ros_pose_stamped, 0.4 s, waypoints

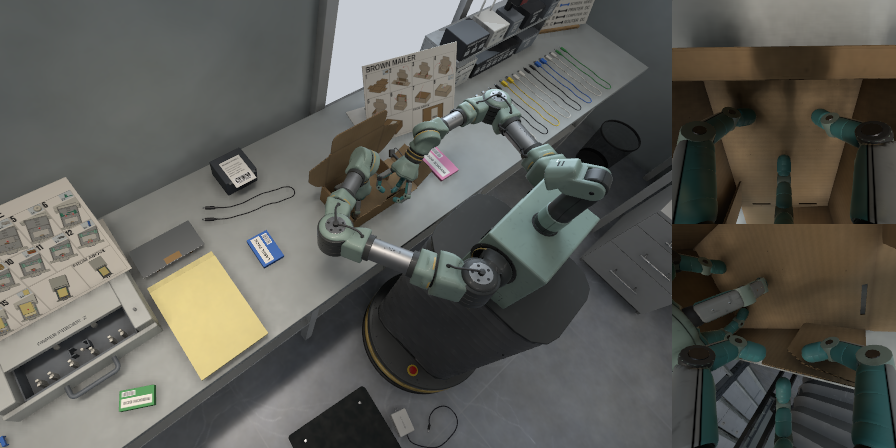R 420 39 78, -9 52 -85, -78 -57 -27, 44, tips 0 -30 132, 26 15 132, -26 14 133. L 501 126 16, 0 0 -100, 91 42 -1, 70, tips 0 43 145, 38 -22 145, -37 -21 145. Base. Camera 102 771 1190, 28 -40 -87, -67 -73 12
right_pose: {position: {x: 0.4200, y: 0.0392, z: 0.0779}, orientation: {x: -0.871, y: 0.406, z: 0.158, w: 0.227}}
right_gripper: {position: 0.0437}
right_thumb: {thumb_x: 0.0000, thumb_y: -0.0299, thumb_z: 0.1323}
right_index: {index_x: 0.0256, index_y: 0.0147, index_z: 0.1321}
right_middle: {middle_x: -0.0264, middle_y: 0.0145, middle_z: 0.1332}
left_pose: {position: {x: 0.5007, y: 0.1262, z: 0.0163}, orientation: {x: -0.539, y: -0.842, z: 0.003, w: 0.000}}
left_gripper: {position: 0.0705}
left_thumb: {thumb_x: 0.0000, thumb_y: 0.0431, thumb_z: 0.1455}
left_index: {index_x: 0.0379, index_y: -0.0219, index_z: 0.1452}
left_middle: {middle_x: -0.0371, middle_y: -0.0214, middle_z: 0.1454}
base: {forward: 0.0000, left: 0.0000, turn_left: 0.000}

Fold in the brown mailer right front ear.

right_pose: {position: {x: 0.4592, y: 0.0025, z: 0.0788}, orientation: {x: -0.775, y: 0.580, z: 0.102, w: 0.229}}
right_gripper: {position: 0.0440}
right_thumb: {thumb_x: 0.0000, thumb_y: -0.0298, thumb_z: 0.1323}
right_index: {index_x: 0.0257, index_y: 0.0156, index_z: 0.1331}
right_middle: {middle_x: -0.0265, middle_y: 0.0145, middle_z: 0.1331}
left_pose: {position: {x: 0.4999, y: 0.1270, z: 0.0017}, orientation: {x: -0.537, y: -0.843, z: 0.000, w: 0.001}}
left_gripper: {position: 0.0692}
left_thumb: {thumb_x: 0.0000, thumb_y: 0.0441, thumb_z: 0.1463}
left_index: {index_x: 0.0290, index_y: -0.0218, index_z: 0.1462}
left_middle: {middle_x: -0.0409, middle_y: -0.0231, middle_z: 0.1472}
base: {forward: 0.0000, left: -0.0001, turn_left: 0.000}
